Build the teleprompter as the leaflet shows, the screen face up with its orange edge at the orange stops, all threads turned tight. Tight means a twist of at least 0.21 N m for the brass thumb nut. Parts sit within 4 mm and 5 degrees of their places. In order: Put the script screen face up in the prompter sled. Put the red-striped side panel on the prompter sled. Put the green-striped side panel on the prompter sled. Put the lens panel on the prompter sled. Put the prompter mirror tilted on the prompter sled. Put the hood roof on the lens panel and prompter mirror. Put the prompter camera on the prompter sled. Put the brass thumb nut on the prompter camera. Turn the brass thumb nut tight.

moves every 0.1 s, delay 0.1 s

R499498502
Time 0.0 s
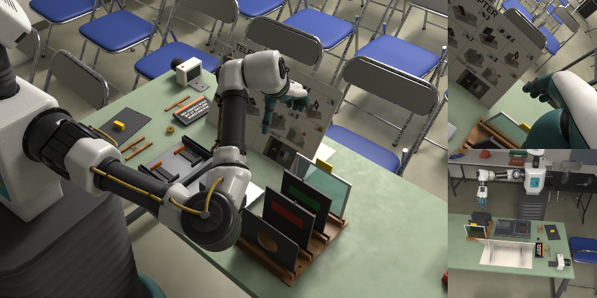C544 R532678465500600500561500579096t515488623i521606624m504606625r487607622l472604602e492666378

hold
Ri501500500r500489501l500498501
Ri502500500m501500500r500458494l502476507
Ri502500500m502500500r502437467l506446496
Rm502500500r503449447l507439468
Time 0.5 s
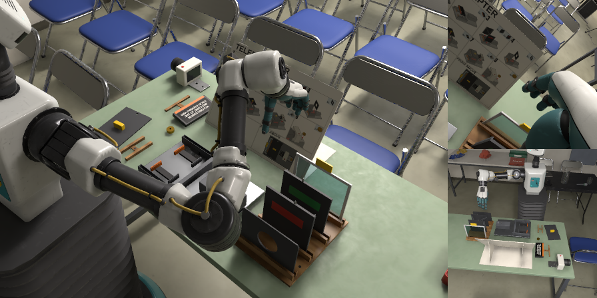C544 R532679465500600500561500579096t515488623i522605624m504606625r487577620l473589608e492667378

Rr502477457l505461455
Rl501489465
Rr500500496l500501484
Rr500500498l500501494
Rr500501495l501500497 B500501504
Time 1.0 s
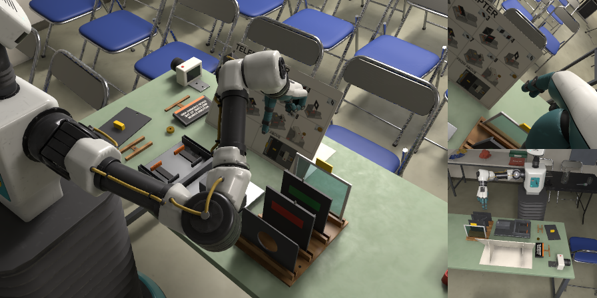C544 R532678465500600500561500579096t515488623i523606624m506606625r490540571l478539562e492667378

Rr500501496 B499505514
Rr500500498 B498510527
Rr500500499 B497515541
B496519554
R498497503 B495522563
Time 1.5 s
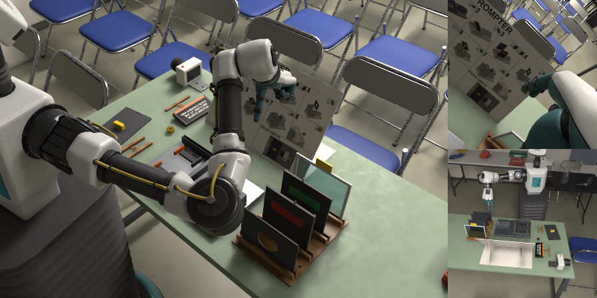C544 R525679480500600500553500585096t515488623i523606624m506606625r490540566l479539560e493667388

B495525572
B494527576
B494528579
B494527578
B494526575
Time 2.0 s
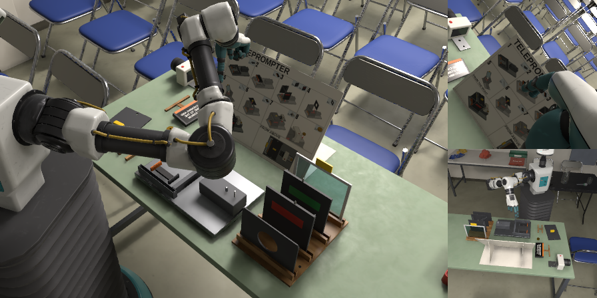C544 R498679522500600500529500596096t515488623i523606624m506606625r490540566l479539560e491666422

B494524568
B495521559
B497517549
B498513536
B499508522
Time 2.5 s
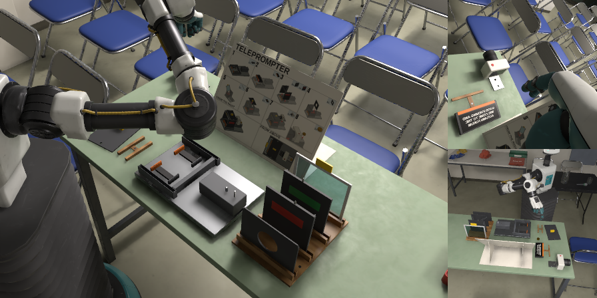C544 R468678549500600500508500600096t515488623i523606624m506606625r490540566l479539560e482666453

hold
hold
hold
hold
hold
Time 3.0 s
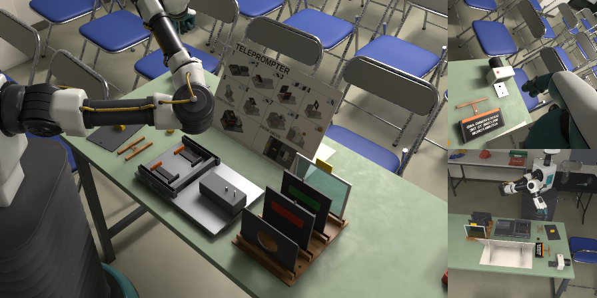C544 R465679552500600500506500600096t515488623i523606624m506606625r490540566l479539560e480666458

hold
hold
hold
hold
R497500503500499500500
R494508508501496502500e499511503
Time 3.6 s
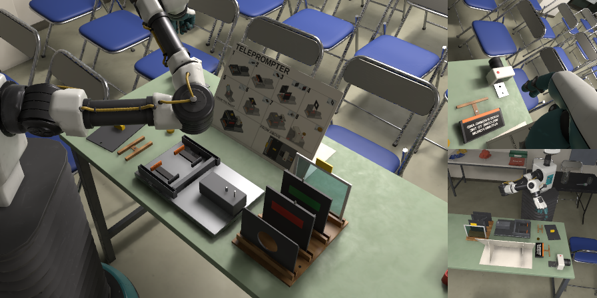C544 R464678552500600500506500600096t515488623i523606624m506606625r490540566l479539560e480666457

R489521518503491505500
R484534525505488507500
R480543529507486508500
R480543526508487508500
R483535521507490507500
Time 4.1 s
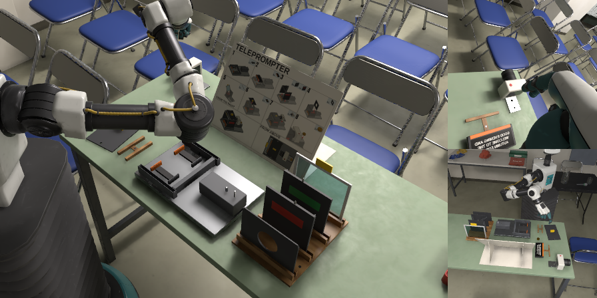C544 R459690560492600505492494600096t515488623i523606624m506606625r490540566l479539560e478678462

R488522512505494504500
hold
R498501501501499500500
hold
hold
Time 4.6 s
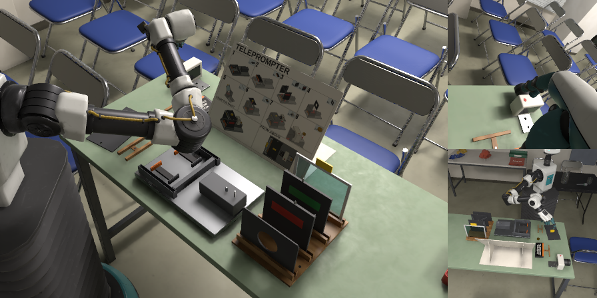C544 R454701566485598511482487598096t515488623i523606624m506606625r490540566l479539560e476687464

hold
hold
R498498500
R497496500
hold
hold
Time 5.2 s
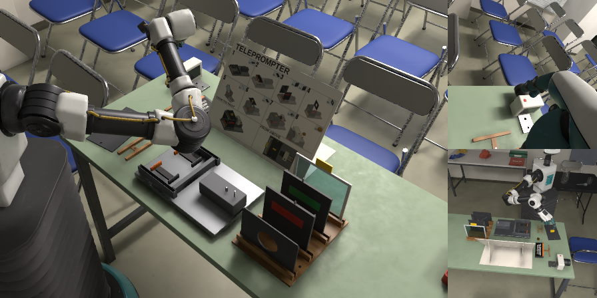C544 R454700566484598511482487598096t515488623i523606624m506606625r490540566l479539560e476688464

hold
R501506500501498499500t500504501i500495501m500495500
R505515501502495497500
R510527502503490495500t500504501m500495500
R514534504504487493500t500506501i500497500m500499500l500500499
R516541504505485492500t500502500i501500500m500499500
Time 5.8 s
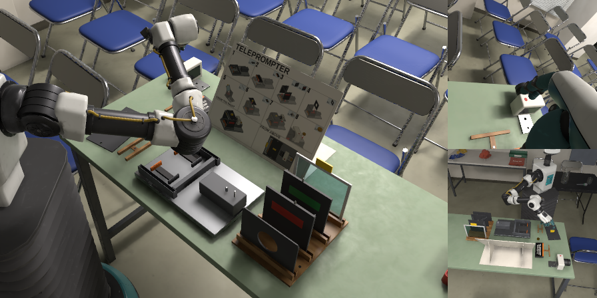C544 R456705566487598512476485596095t515492624i523601625m506601625r490540566l479539560e476688462

R517543504505485491500
R517544504505484491500t500498500
R517544504505484491500l500500501
R517544504505484491500
R517543503505484491500
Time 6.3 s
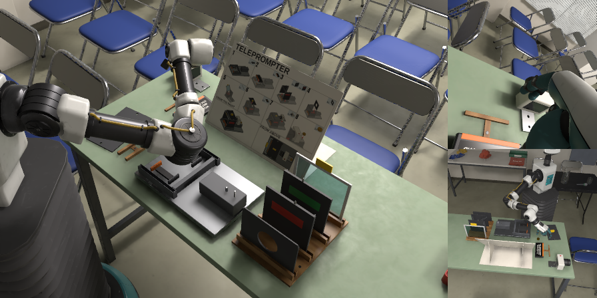C544 R465726569497598517451483585093t515493624i524601625m506601625r490540566l479539559e472698463

R515539503505486492500
R513532503505488493500
R508522501503491495500
R505514500502494497500
hold
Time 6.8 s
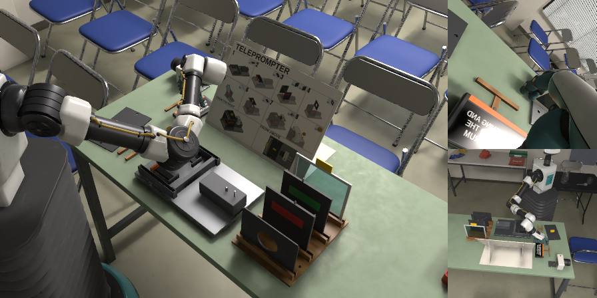C544 R472744571503597524432485572093t515493625i524601625m506601625r490540566l478539560e466707467

hold
R499498499500500499500
hold
hold
hold
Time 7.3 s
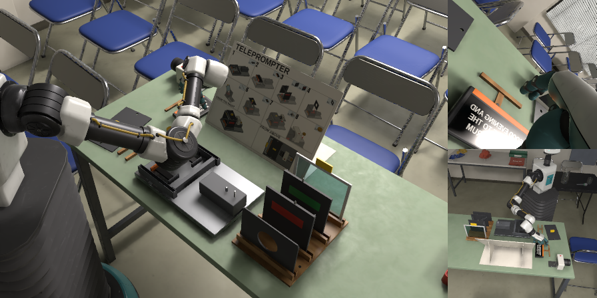C544 R473746571504597525430485570093t515493625i524601625m506601625r490540566l478539560e466708468

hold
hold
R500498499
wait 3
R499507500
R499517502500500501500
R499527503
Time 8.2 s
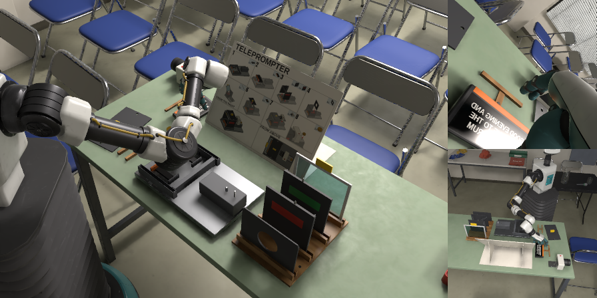C544 R474748571504597525430485570093t515493625i524601625m506601625r490540566l478539560e466709468

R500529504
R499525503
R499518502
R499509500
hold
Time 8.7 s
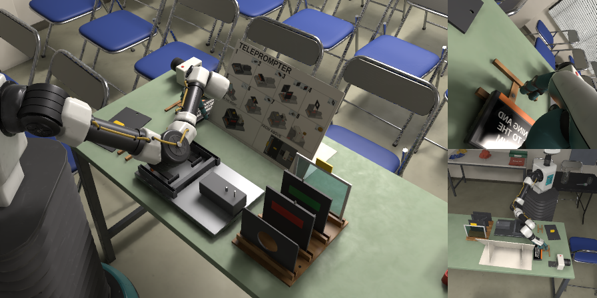C544 R474759572504597525430485570094t515491624i524601625m506601625r490540566l478539560e460714472

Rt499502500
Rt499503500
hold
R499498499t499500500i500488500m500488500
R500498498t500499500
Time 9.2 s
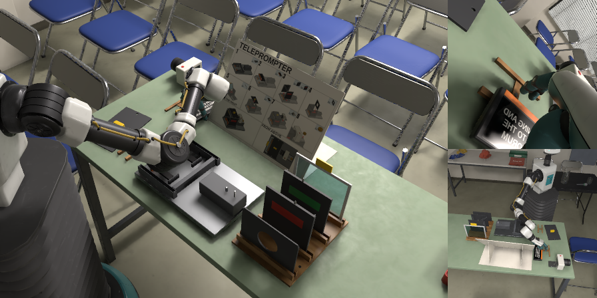C544 R474760573503597525430485570092t515494624i524600625m506600625r490540566l478539560e460715472

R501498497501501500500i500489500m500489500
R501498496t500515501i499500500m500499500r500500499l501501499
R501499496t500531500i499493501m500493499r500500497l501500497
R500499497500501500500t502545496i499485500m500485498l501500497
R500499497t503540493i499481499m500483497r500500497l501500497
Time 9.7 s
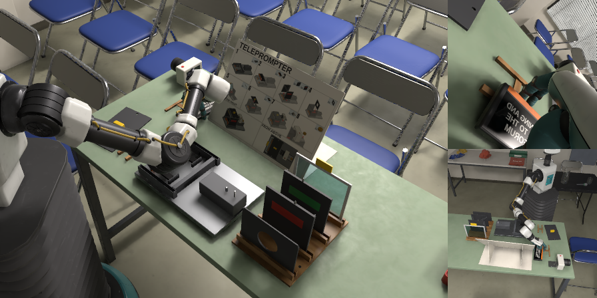C544 R474760571504597525431484570068t515506625i523589626m506588625r490540564l479539558e461714471

R500499497500501499500t503539492i499478498m500480496r500500497l501500497
R500499497
Rt503536493i498479498r500500497l500500498
Rt503533495i498482499m499483497r500501497l500500498
Rt503527496i499486499m499487498l500500498
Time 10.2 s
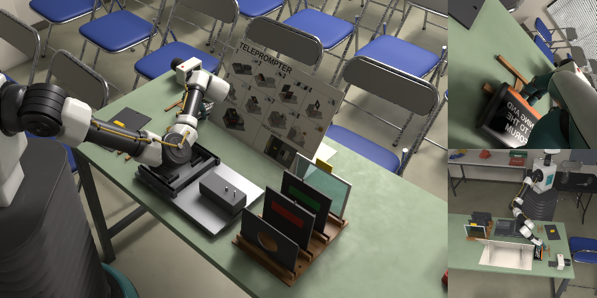C544 R475760571505597525431485571066t515507625i524588626m507588625r490540560l479539554e461714469

R497498497t502522498i499489500m500490499r500501498l500501498
R493496493t502518499i500491500m500491499r500501498
R488496489t502515499i500493500m500493499
R485496486t501513499r500501499l500501499
R485497486
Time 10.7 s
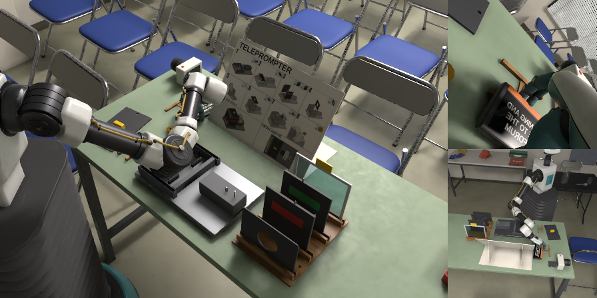C544 R472760568505597525432485571068t516506625i524589626m506588625r490541557l479540552e462714466

R488499488t500512500m500494500r499501499l500501499
R492500493i499494500m500495500r499501499
Rt500511500l500501500
R498499499i500495500
Rt500513500i500494500
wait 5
R499500499
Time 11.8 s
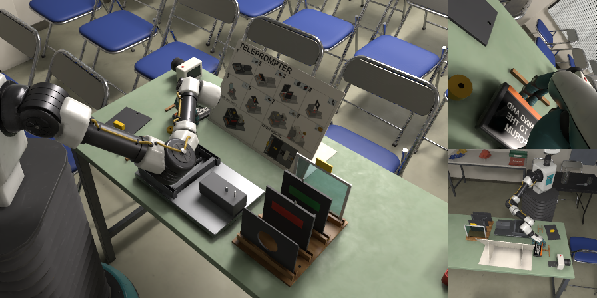C544 R468760564505597525432485571068t515505625i524588625m506588625r490543556l478542551e465712460

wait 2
Rt501506500i500497500m500497500
Rt501500500i500499500m500499500
Rt500498500i500502500m500502500
Rt500496500i500504500m500504500
Rt500491500i500509500m500510500r500499502l500499501
Rt501490500i500507500m500508500r501497503l501498505
R499500500t501490499r500498506l500499503
Rt502493499m500501500r500499504l501499505
Rl501499504
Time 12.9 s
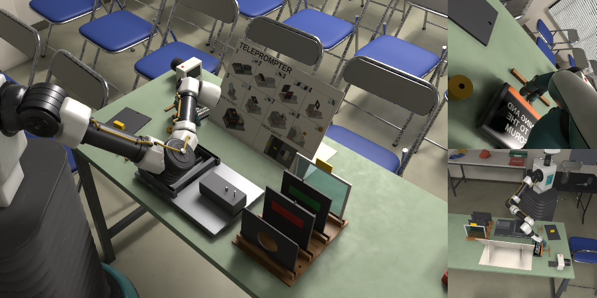C544 R468760564505597525431485571087t514496625i524597625m506597625r490540559l478540554e465712460

Rr500500502
Rt502499500r500500502l501499502
Rt502500500r500500502l500500502
R501499501501501501500t502501500r500500502
R505499505t502502500r500500502
R509500508501501501500t502503500
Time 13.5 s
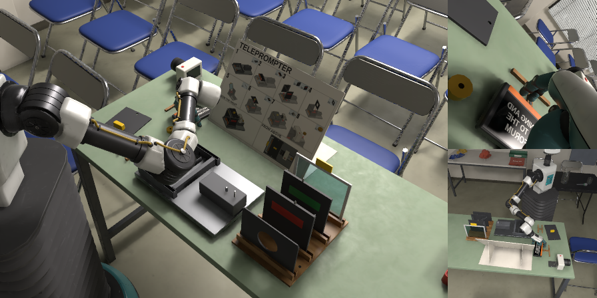C544 R468760565505597525432485571091t515492624i524597625m506598625r490540564l478539559e464712460

R510500511501500501500t500503501r500500501
R510501510501501502500t499504501
R508501509t498504501
R505501505
Rt497505501
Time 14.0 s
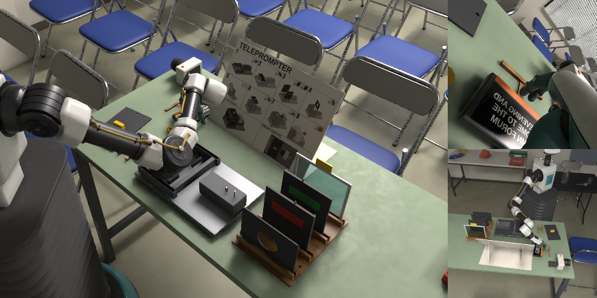C544 R473760569504597526433483573089t517493624i524597625m506598625r490540566l478539560e463713466

hold
Rt497505501
hold
Rt499507500i500495500m500495500
R499502501502500501500t500505500
R500503501503501501500i500495500m500495500
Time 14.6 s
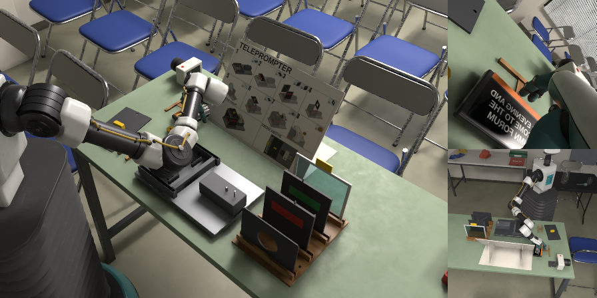C544 R474760569504597526433483573083t514497624i524595625m506595625r490540566l478539560e462714466

Rt501506500i500495500m500495500
Ri500495500m500495500
Rt501507500i500495500m500495500
Rt501508501i500495500m500495500
Rt501508501i500501500m500495500
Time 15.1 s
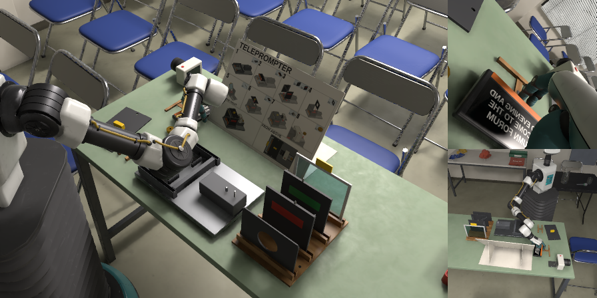C544 R474760569504596527434482573073t514499624i524588625m506588625r490540566l478539560e463714466

Rt501508501i500502500m500495500
Rm501500500
Rt502509501i500496500m500497500
Rt503526500i499487500m500489498r500500498l501500498
Rt504541495i499480498m499481496r500500497l501500497
Rt505546493i499481498m499479495
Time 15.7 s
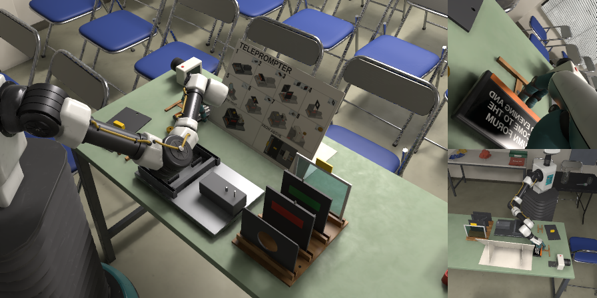C544 R474760569504596527434482573068t513501624i523585625m506584625r490540565l479539560e463714466

Rt505547491i499480497m499479494r500500497l501500497
Rr500500497
Rl501500498
Rr500500497l500500498
hold
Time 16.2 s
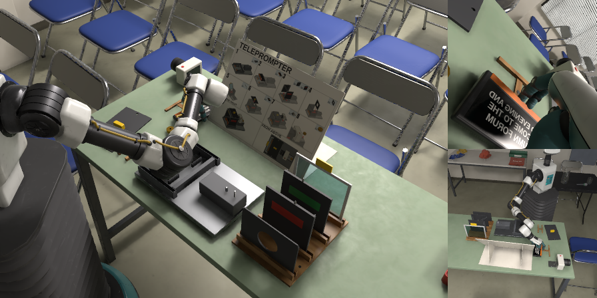C544 R474760569504596527434482573066t513503624i524583625m506583625r490540560l479539554e463714466

Rm500479495r500501497l500500498
hold
Rl500501498
Rl501499501
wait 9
R498492501
R498482501500499501500
R498473500497496498500
R496470498494492494500
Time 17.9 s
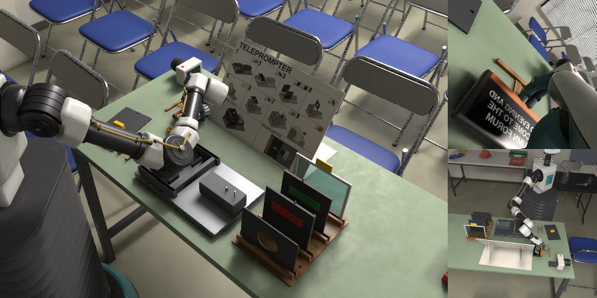C544 R474758570504596527434482573066t514503624i524584625m507584625r490541557l479539554e463713465

R490468497491489492500
R486466496490486491500
R484463490492484491500
R485462481496482492500
R492473468500481496500
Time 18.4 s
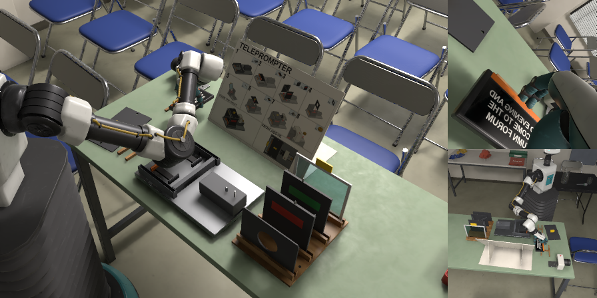C544 R470744568511598516421499561066t514503624i524584625m507584625r490541557l479539554e463710473

R497487460502483500500
R500497464503487502500
R499500475502492502500
R499500488
R499499496500499501500
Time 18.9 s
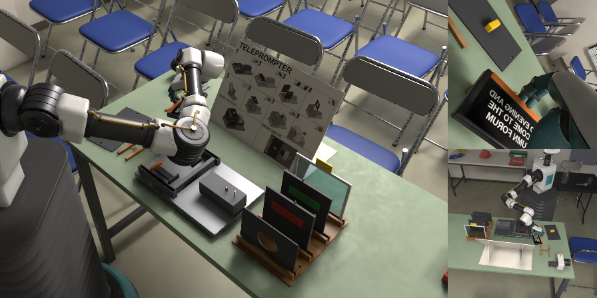C544 R468738554509597521408500540066t514503624i524584625m507584625r490541557l479538554e475692458

R499498499
hold
hold
B498503497
B494510487
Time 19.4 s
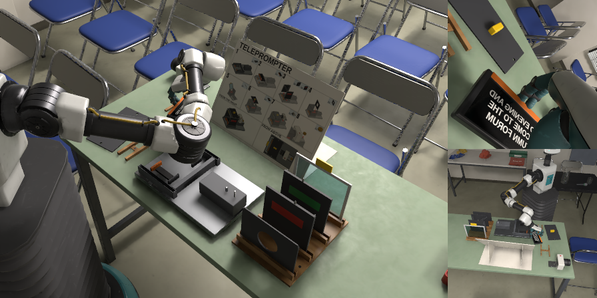C544 R468739553508597521408499539066t514503624i524584625m507584625r490541557l479538554e476689457

B488522474
B483533461
B478543450
B475549442
B474552438
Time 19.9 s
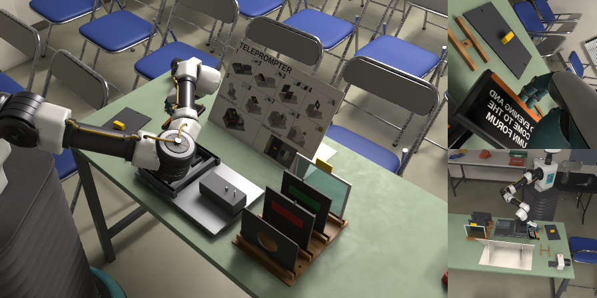C544 R465739535510597520413499548066t514503624i524584625m507584625r490541557l479538554e464688438

B475552438
B477548443
B479541451
B483532462
B489521474
